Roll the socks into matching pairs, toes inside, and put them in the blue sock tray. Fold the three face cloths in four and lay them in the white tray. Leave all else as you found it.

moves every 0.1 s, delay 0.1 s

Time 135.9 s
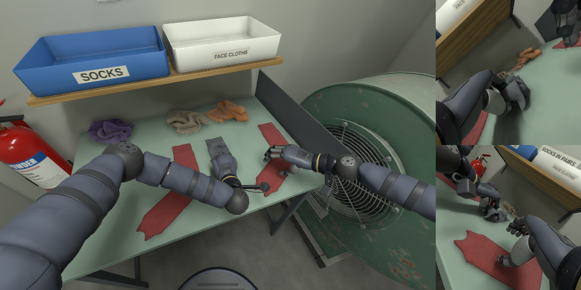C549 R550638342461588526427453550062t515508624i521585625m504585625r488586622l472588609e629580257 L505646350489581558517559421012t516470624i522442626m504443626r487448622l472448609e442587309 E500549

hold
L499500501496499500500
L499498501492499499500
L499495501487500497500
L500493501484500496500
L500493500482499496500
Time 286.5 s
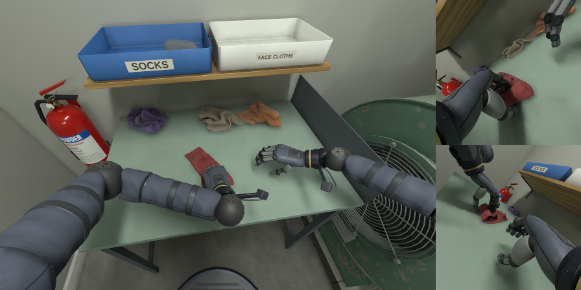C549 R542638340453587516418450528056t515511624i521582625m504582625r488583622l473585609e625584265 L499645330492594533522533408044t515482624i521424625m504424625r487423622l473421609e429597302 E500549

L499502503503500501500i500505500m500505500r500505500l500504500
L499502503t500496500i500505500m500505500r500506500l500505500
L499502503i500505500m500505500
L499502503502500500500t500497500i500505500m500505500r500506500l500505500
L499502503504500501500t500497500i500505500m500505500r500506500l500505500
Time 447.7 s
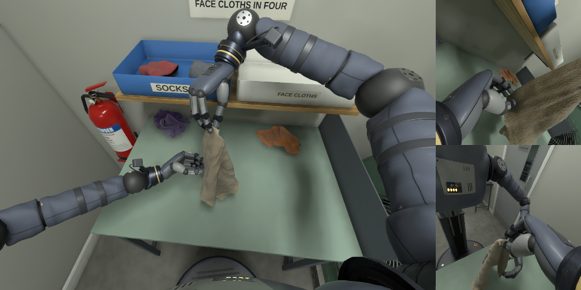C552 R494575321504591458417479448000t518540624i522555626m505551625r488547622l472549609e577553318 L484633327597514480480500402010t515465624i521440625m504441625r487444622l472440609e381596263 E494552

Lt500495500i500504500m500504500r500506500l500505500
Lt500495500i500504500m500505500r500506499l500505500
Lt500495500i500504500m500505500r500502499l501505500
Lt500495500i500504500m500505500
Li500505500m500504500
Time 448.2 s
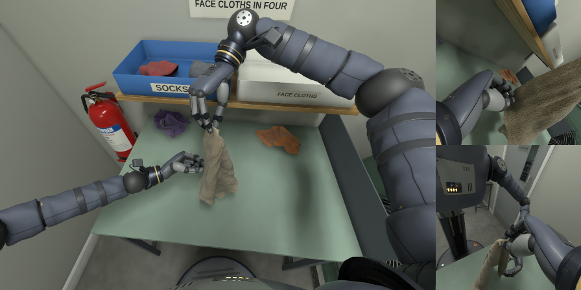C552 R494575321504591458417479448000t518540624i522555626m505551625r488547622l472549609e577553318 L484633327597514480480500402000t515459625i521445625m504447625r487449621l473447609e381596263 E494552

Lt500495498i500503499m500501499
Lt502481492i499510496m501504498
Lt503474488i499513494m501506497
Lt502484494i499508497m500504499
Lt501495499i499504499m500501500
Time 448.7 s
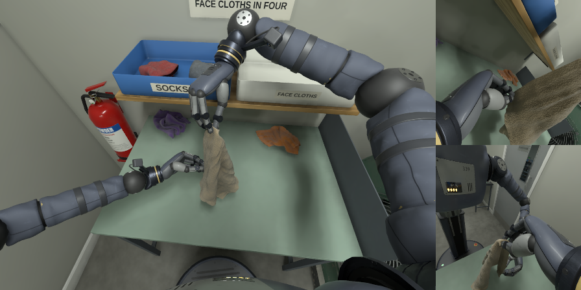C552 R494575321504591458417479448000t518540624i522555626m505551625r488547622l472549609e577553318 L484633327597514480480500402000t515453623i522447625m504449625r487449621l473447609e381596263 E494552

Lt500500499i499502500m499500500
Lt500499499i500502499m501500500
Li500502499
hold
hold
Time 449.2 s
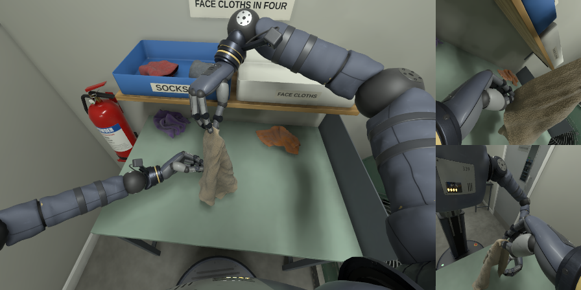C552 R494575321504591458417479448000t518540624i522555626m505551625r488547622l472549609e577553318 L484633327597514480480500402000t515456623i522446626m505449625r487449621l473447609e381596263 E494552

hold
hold
hold
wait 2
Li499502499
L497500500t500501500i500499500m499497500r500497501l499496501
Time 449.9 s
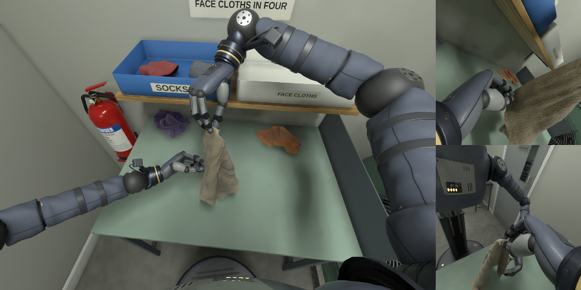C552 R494575321504591458417479448000t518540624i522555626m505551625r488547622l472549609e577553318 L484633327597514480480500402000t515456623i522446626m505449625r487449621l473447609e381596263 E494552

L493500501t500514502i500488501m499488501r500490501l497486502
L491500501t500526501i501477500m499478501r500473501l497476501
L492499501t500529501i499481500m500477500r500477500l500476500
L492499501t500520499i499483499
L492499502m500489499r500491499l502491499
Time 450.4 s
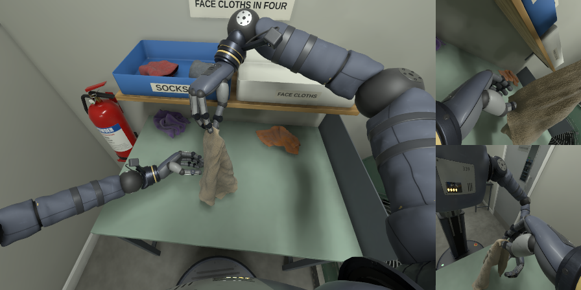C552 R494575321504591458417479448000t518540624i522555626m505551625r488547622l472549609e578553318 L481632328597514480480500402041t515481625i521426626m504427626r487425622l471423611e379594263 E494552

L492500502m500494500
L492500501l501497499
L492499501
L492499502
L492499502
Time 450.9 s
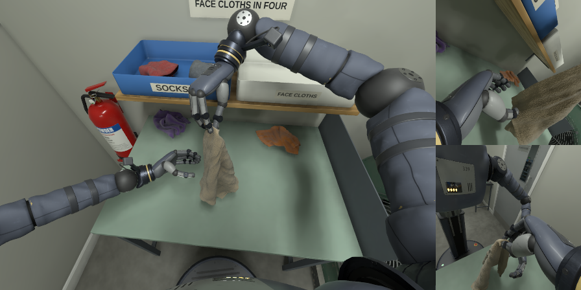C552 R494575321504591458417479448000t518540624i522555626m505551625r488547622l472549609e577553318 L476632329597514480480500402054t515487624i521419625m504419625r487418622l473416609e377592262 E494552

L492500501
L494500501
hold
L499499501
hold
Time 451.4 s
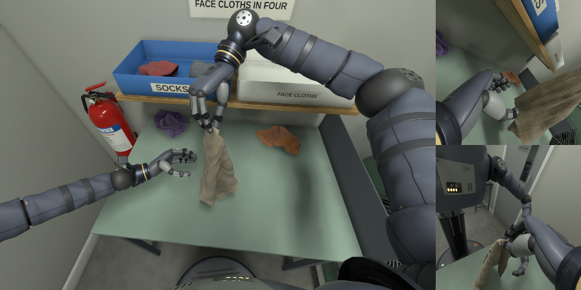C552 R494575321504591458417479448000t518540624i522555626m505551625r488547622l472549609e578553318 L473632329597514480480500402054t515487624i521419625m504419625r487418622l473416609e377591262 E494552

hold
L501499500
hold
L500499501
hold
hold
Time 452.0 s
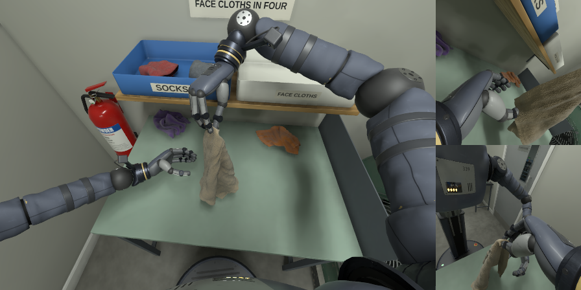C552 R494575321504591458417479448000t518540624i522555626m505551625r488547622l472549609e577553318 L473632330597514480480500402054t515487624i521419625m504419625r487418622l473416609e377591262 E494552

hold
L502500505500504500500t500497500i500503500m500503500r500503500l500503500
L503500511500508500500t500494500m500502500
L505500515500512500500t500498500m500502500
L507500516500515499500t501494500i500503500m500502500
L508500515500516499500t500501500i500501500m500501500
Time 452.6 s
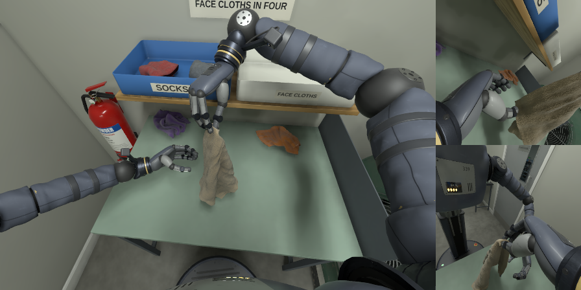C552 R494575321504591458417479448000t518540624i522555626m505551625r488547622l472549609e578553318 L475632335593513464464500407047t515483624i521422625m504421625r487421622l473419609e383589273 E494552

L509501513500516500500
L509500509500517500500i500499500
L510500506500517500500
L511501503499516500500
L512501501499515500500
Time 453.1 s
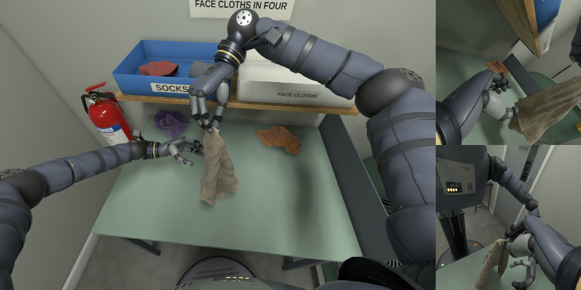C552 R494575321504591458417479448000t518540624i522555626m505551625r488547622l472549609e578553318 L479632338579512440440500420048t515484624i521422625m504422625r487421622l473419609e398588289 E494552

L514501496500514500500
L515501493500513499500
R500500499 L515502490499512499500
L515502488499510499500
L513501487
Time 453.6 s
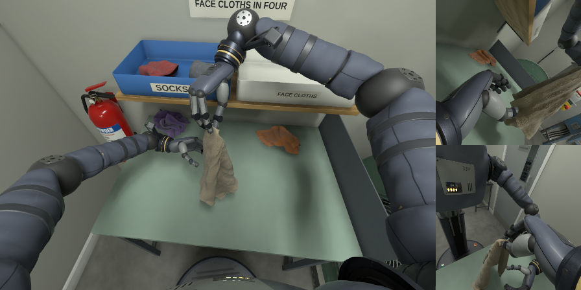C552 R494575320504591458417479448000t518540624i522555626m505551625r488547622l472549609e577553318 L486633334561510422421500438048t515484624i521422625m504422625r487421622l473419609e411590295 E494552

L511501487500502500500
L507501489
L505501492
hold
hold
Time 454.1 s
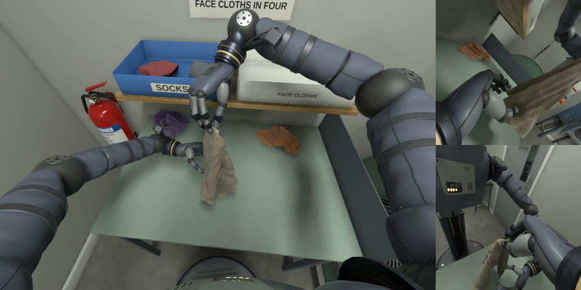C552 R494575320504591458417479448000t518540624i522555626m505551625r488547622l472549609e578553319 L490633329560510421420500440048t515484624i521422625m504422625r487421622l473419609e410590295 E494552

hold
hold
hold
hold
hold
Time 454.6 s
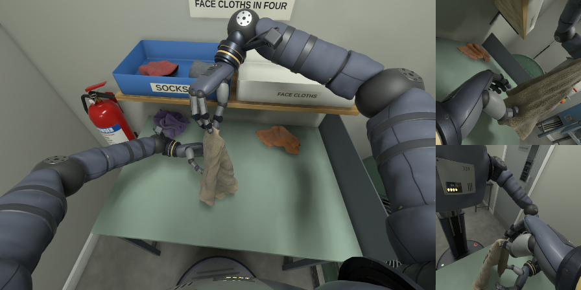C552 R494575320504591458417479448000t518540624i522555626m505551625r488547622l472549609e578553318 L490633329560510421420500440048t515484624i521422625m504422625r487421622l473419609e410590295 E494552

L499500498t500498500i500502500m500503500r500503500l500503500
L499500497t500495500i500505500m500505500r500505500l500505500
L498500497m500505500r500505500l500505500
L499500497t500496500i500505500m500505500r500505500l500505500
L499500497t500497500i500505500m500505500r500505500l500505500
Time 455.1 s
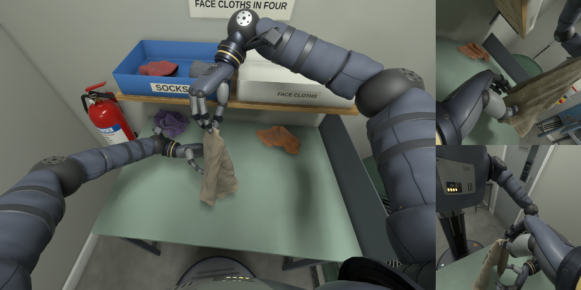C552 R494575320504591458417479448000t518540624i522555626m505551625r488547622l472549609e578553318 L490633328560510421420500440039t515480624i521426625m504427625r487426622l472424609e408590294 E494552

L499500497t500497500i500505500m500505500r500505500l500505500
L499500497t500497500i500505500m500505500r500505500l500505500
L499500497t500496500i500505500m500505500r500505500l500505500
L498500497t500496500i500505500m500505500r500505500l500505500
L498500498t500496500i500505500m500505500r500505500l500505500
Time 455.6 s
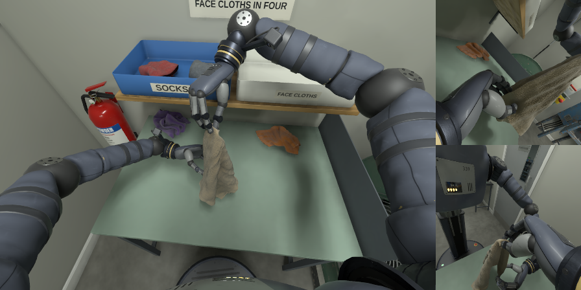C552 R494575320504591458417479448000t518540624i522555626m505551625r488547622l472549609e578553318 L489634327560510421420500440025t515475624i521435625m504435625r487434622l472432609e407590293 E494552

L498500498t500496500i500505500m500505500r500505500l500505500
L498500498t500496500i500505500m500505500r500505500l500505500
Lt500496500i500505500m500505500r500505500l500505500
L498500499t500496500i500505500m500505500r500505500l500505500
L498500498t500496500i500505500m500506500r500505500l500505500
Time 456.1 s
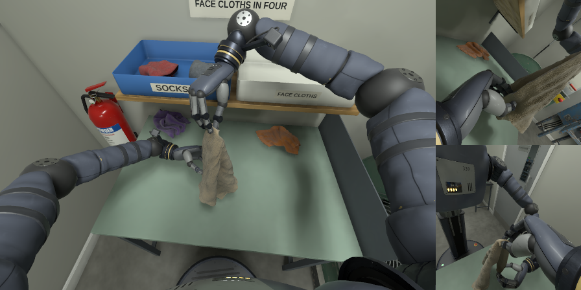C552 R494575320504591458417479448000t518540624i522555626m505551625r488547622l472549609e578553318 L488634326560510421420500440012t515470624i521442626m504443626r487442622l472440609e406590293 E494552

L498500498t500495500i500506500m500506500r500505500l500505500
Lt500495500i500506500m500506500r500506500l500505500
L499499499t500495500i500506499m500506499r500506500l500505500
Lt500495500i500506499m500505500r500506500l501505500
Lt500493499i500506498l501505500
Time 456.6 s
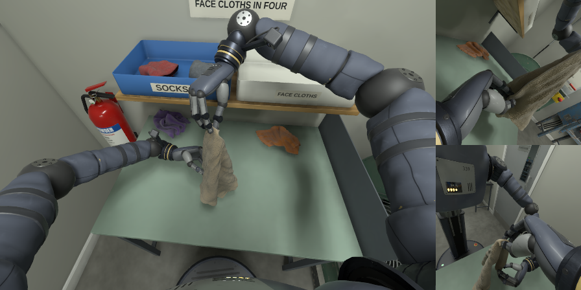C552 R494575320504591458417479448000t518540624i522555626m505551625r488547622l472549609e578553318 L487633325560510421420500440002t515466625i521448626m504450626r487450622l472448609e405589292 E494552

Lt500490497m500503498
L500500500t502475490i499514494m501508495
Lt504463482i497521490m501511493
Lt505460479i497523489m502512493
hold
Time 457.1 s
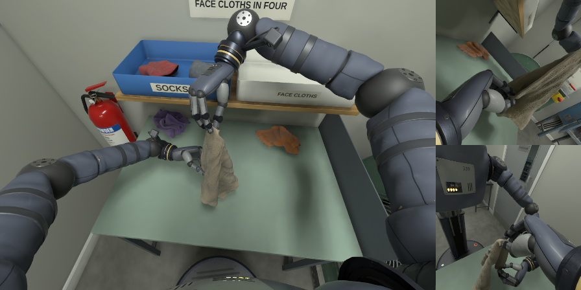C552 R494575320504591458417479448000t518540624i522555626m505551625r488547622l472549609e578553318 L487634325560510421420500440000t513463624i523450626m502451625r487452622l473451609e405589292 E494552

Lt507462480
Li497523489m503512494
hold
hold
hold
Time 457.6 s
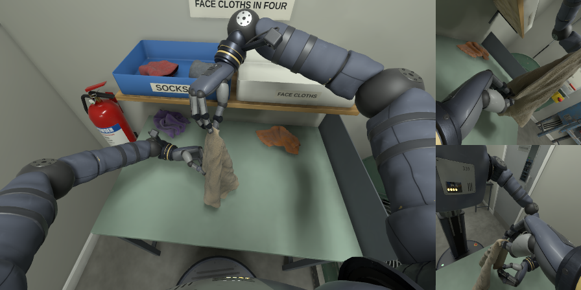C552 R494576320504591458417479448000t518540624i522555626m505551625r488547622l472549609e578553318 L487634325560510421420500440000t513463624i522450626m506451626r487452622l473451609e405589292 E494552

hold
hold
hold
hold
hold
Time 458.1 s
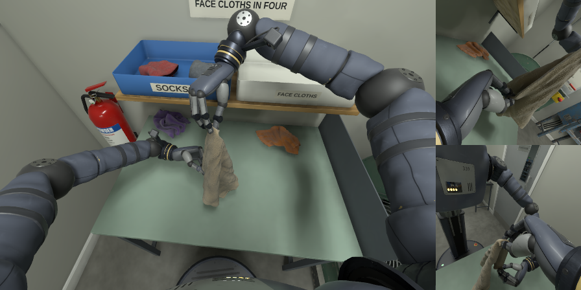C552 R494575320504591458417479448000t518540624i522555626m505551625r488547622l472549609e578553318 L487634325560510421420500440000t513463624i522450626m507451626r487452622l473451609e405589292 E494552

hold
hold
hold
hold
hold
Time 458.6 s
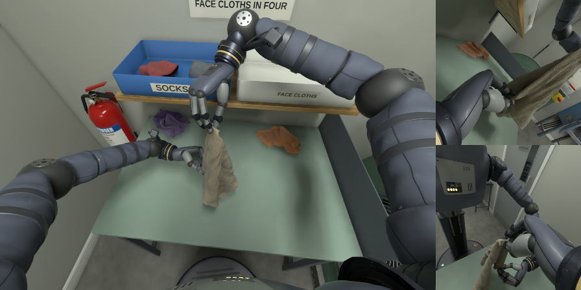C552 R494575320504591458417479448000t518540624i522555626m505551625r488547622l472549609e578553318 L487634325560510421420500440000t513463624i522450626m507451626r487452622l473451609e405589292 E494552

hold
hold
hold
hold
hold
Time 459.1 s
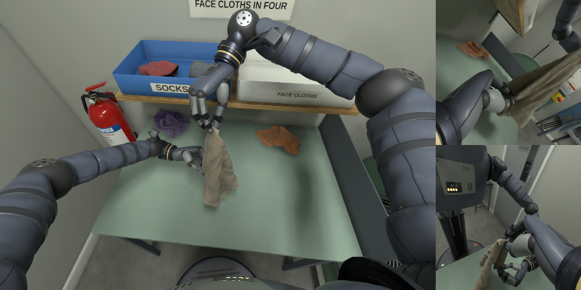C552 R494575320504591458417479448000t518540624i522555626m505551625r488547622l472549609e578553318 L487634325560510421420500440000t513463624i522450626m507451626r487452622l473451609e405589292 E494552

hold
R503500500501502501500 L496499500501496501500
R507501500502505503500 L492497501501491501500
R510502500502509504500 L489495501501487502500
R512503500503511504500 L488494500501485503500
R513505501503511505500 L486493501502483503500
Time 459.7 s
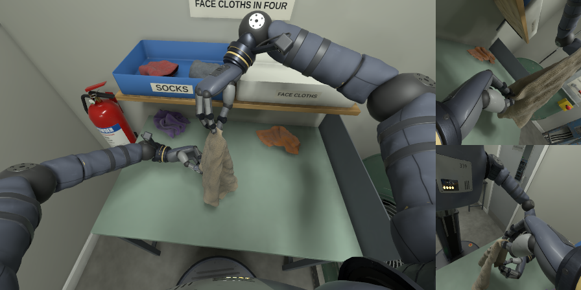C552 R498576321495592461413477457000t518540624i522555626m505551625r488547622l472549609e587554315 L484632326572513432432499427000t513463624i522450626m507451626r487452622l473451609e394587286 E494552

R513505501503511505500 L486493501502483502500
R512505501503511505500 L487493501502483502500
R511505501503511505500e528503483 L487493501501483503500
R511506501502511505500 L488492501501483503500
R511506501502511505500 L489492500502483502500
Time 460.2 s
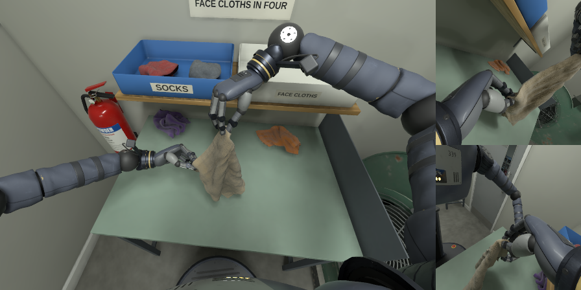C552 R504579322477592469408469476000t518540624i522555626m505552625r488547622l472549609e601557307 L477628328590520461461498408000t513463624i522450626m507451626r487452622l473451609e379584273 E494552

R511506501503511505500 L490491500503484503500
R510507502503511505500 L490491500504485505500t507462480
R509507501503511505500 L491490500506487508500
R509507501502510504500 L492490501508488510500
R508507501502510504500 L493490501508489510500
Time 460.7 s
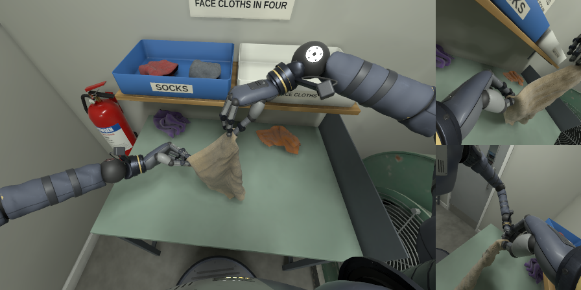C552 R508583323465591479408463491000t518541624i522556626m505552625r488547622l472549609e612560297 L472623329593533485483505402000t513463624i522449626m507450626r487452622l473451609e371582260 E494552

R507507501503510504500 L493491500508489510500
R507507501503508504500 L493490500509491511500
R507506501502507504500m500489494 L494490501509492512500
R506507501502505503500 L495490501509494513500
R506507502502504502500 L496490501508496514500
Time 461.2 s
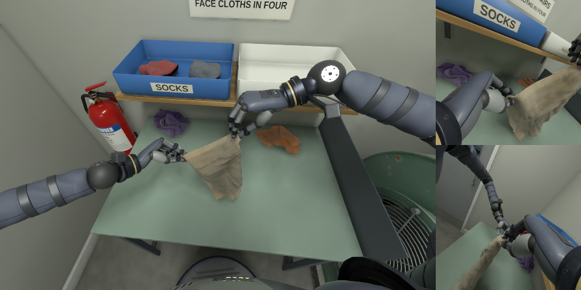C552 R511586324457589488410457502000t518541624i522556626m506552625r488547622l472549609e619562289 L469619330585552506496518402000t513463624i522449626m507450626r487452622l473451609e368579254 E494552

R505507502502504502500 L496490501508497515500
R505507502502504502500 L496490501509497515500
R505508501502503502500 L496490501508497515500
R505508501502503502500 L496490501507498515500
R505508502502503503500 L497489502505501515500
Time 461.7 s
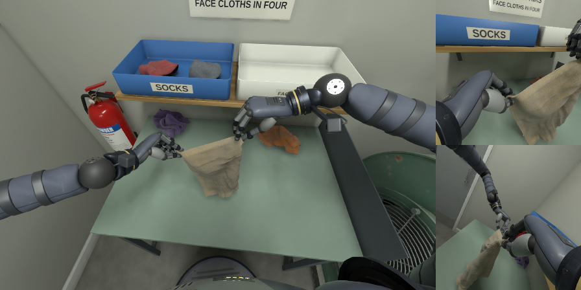C552 R514591325452588495412453506000t518541624i522556626m506552626r488547622l472549609e622564284 L465614332565573520494532405000t513463624i522449626m507450627r487452622l473451609e366571257 E494552

R505509502502504503500 L497489502503503516500
R506509502502504503500e506499490 L497488503502504517500
R505509502502504502500 L498487502501505517500
R504509502502504502500 L498487502501505517500
R503510502503504503500 L498488502501505516500
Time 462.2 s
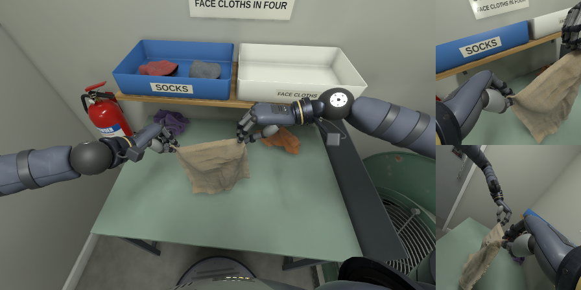C552 R516595327448586501415449511000t518541624i522556626m506553626r488547622l472549609e625565279 L463609333544588519478531407000t513463624i522450626m507450627r487452622l473451609e367557264 E494552

R503510502503504503500 L499488502501505516500
R503511502502504502500 L500487502502505517500
R503511502502504502500 L500487502502505517500
R502510502502504503500 L499488502501505516500e511474514
R501508502502503502500 L499490502501504513500
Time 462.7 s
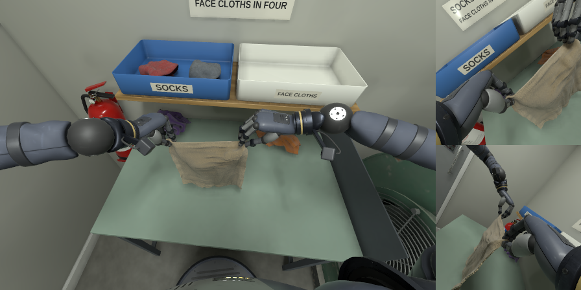C552 R517601328445583509418444514000t518541624i522556626m506553626r488547622l472549609e626567275 L462603334517597518461524411000t513463624i522450626m507450627r487452622l473451609e371545271 E494552

R501505501501502501500 L500493501501502509500
L500497500500501505500
R500501500
hold
hold
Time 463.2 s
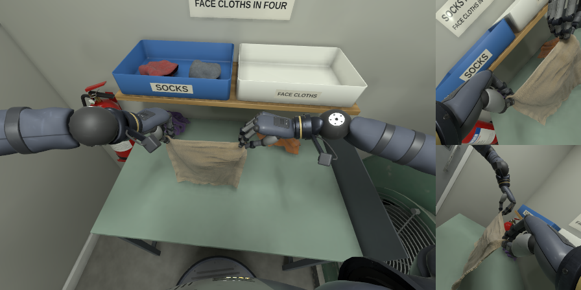C552 R518602329444582510419443515000t518541624i522556626m506553626r488547622l472549609e627568275 L461601334509598519458521412000t513463624i522450626m507450627r487452622l473451609e373541273 E494552

hold
hold
hold
hold
hold
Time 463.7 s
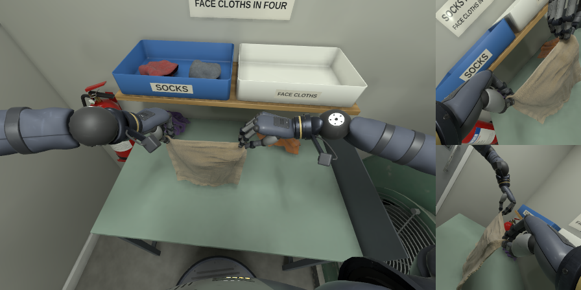C552 R518602329444582510419443515000t518541624i522556626m506553626r488547622l472549609e627568275 L461601334509598519458521412000t513463624i522450626m507450627r487452622l473451609e373541273 E494552

hold
hold
hold
hold
hold
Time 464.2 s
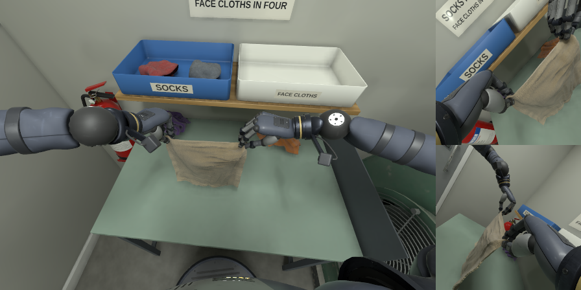C552 R517602329444582510419443515000t518541624i522556626m506553626r488547622l472549609e627568275 L461601334509598519458521412000t513463624i522450626m507450627r487452622l473451609e373541273 E494552

hold
hold
hold
hold
R501503507503502500500 L501501508
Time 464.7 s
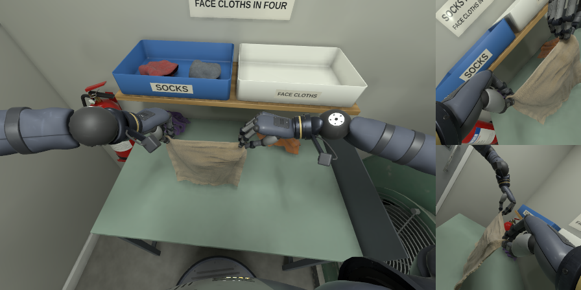C552 R518603329444582511419443515000t518541623i522556626m506553626r488547622l472549609e627568275 L461601334509598519458521412000t513463624i522450626m507450627r487452622l473451609e373541273 E494552

R501506514506504499500 L501503515
R501510518509507499500 L502505520
R501514518511508498500 L502508520
R501516512513509497500 L502510515
R500516506513509498500 L501511508
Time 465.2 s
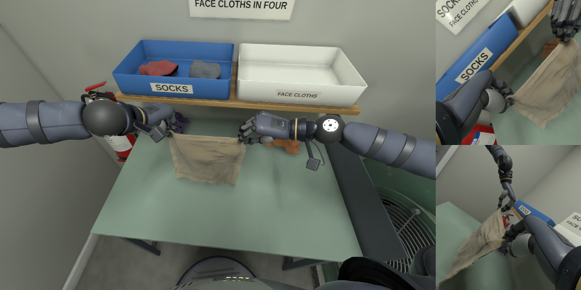C552 R518609338450580534419443515000t518541624i522556626m506553626r488547622l472549609e626570275 L462605343509598518458520412000t513463624i522450626m507450627r487452622l473451609e376543278 E494552

R499516498511508498500 L499512500499500500500
R499517490508506498500 L499515492498500501500
R498513485506504499500 L499514486497500502500e500502500
R498511481505503500500 L498511482497500502500e499499498
R499508479504503499500 L498507480497500502500
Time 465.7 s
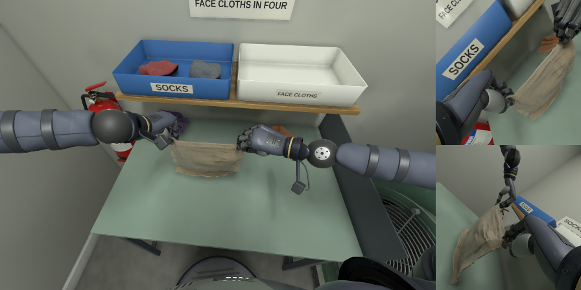C552 R517617332455575548420442515000t518541624i522556626m506553626r488547622l472549609e627567275 L462612338507599514457516411000t513463624i522450626m507450627r487452622l473451609e377545278 E494552

R499506476502502499500 L498506478496500502500
R498505477502502499500 L498505478495500502500
R497507477 L498506478495500502500
R498508479 L498507479495500503500
R498509479500500500500 L498509480494500503500
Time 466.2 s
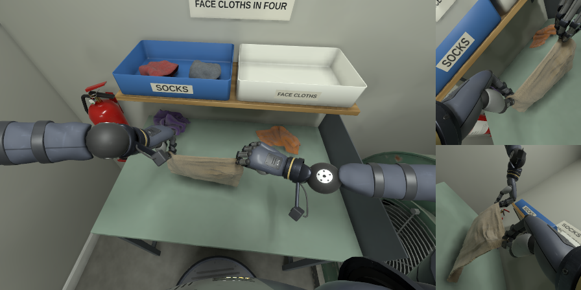C552 R517620321457574551419443515000t518541624i522556626m506553626r488547622l472549609e628565274 L461615327503600507457507410000t513463624i522450626m507450627r487452622l473451609e375546276 E494552

R498510480 L498510481494500503500
R498511480 L498511481494500503500
R498513481 L499512482493500503500e502499503
R498513482499499500500 L499513483493500503500e504497505
R499515483498498500500 L499514485493501503500
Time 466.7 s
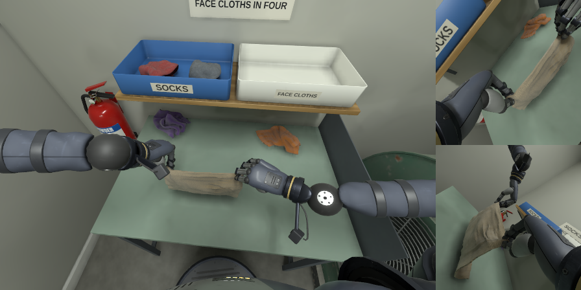C552 R515625311457575551419443515000t518541624i522556626m506553626r488547622l472549609e628568273 L460621317498600495457494410000t513463624i522450626m507450627r487452622l473451609e376545277 E494552

R499516484497498501500 L499516485493501503500
R499518486497498501500 L499518487493500504500
R499518489497498500500 L499519489492500504500
R500520491495497500500 L499520491492500504500
R500520493494496501500 L500520493493500503500
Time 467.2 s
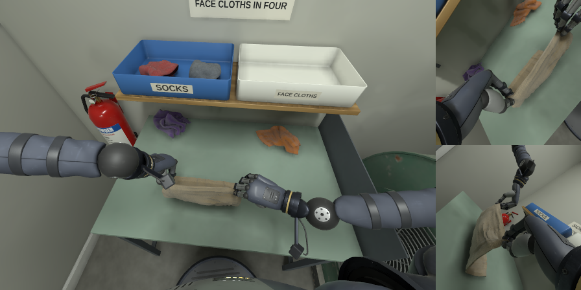C552 R515637303453578543419443515000t518541624i522556626m506553626r488547622l472549609e627573273 L459632309491598480458478412000t513463624i522450626m507450627r487452622l473451609e379548282 E494552

R500516496494496501500 L500517495494500503500
R500511498496497501500 L500512497496500502500
R501506499 L500506499498500501500
hold
hold
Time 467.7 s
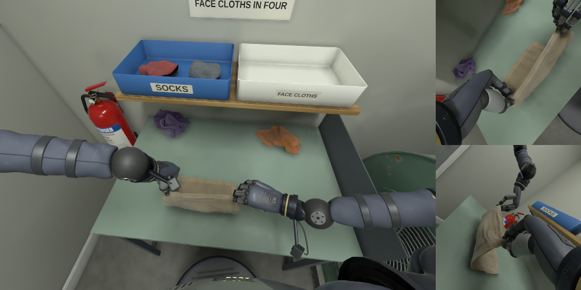C552 R515641302451579537419443515000t518541624i522556626m506553626r488547622l472549609e626575273 L459637308488596475458472413000t513463624i522450626m507450627r487452622l473451609e381550284 E494552

R500500500
hold
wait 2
L500500500
R500502502498499500500 L500503504498500501500
R499505505497498501500 L500507508496499502500
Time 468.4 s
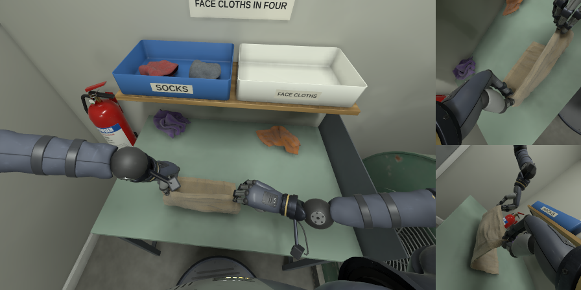C552 R515641302451579536419443515000t518541624i522556626m506553626r488547622l472549609e626575274 L459637309488596474459472414000t513463624i522450626m507450627r487452622l473451609e382550285 E494552

R499508509496496501500 L500510513494498503500e513496513
R500510511495495501500 L500513516492498503500e516497515
R500511513495495500500 L500513518492498503500e515500514
R500511513495496500500 L500513518493497503500
R499510514495496501500 L499513518494497503500
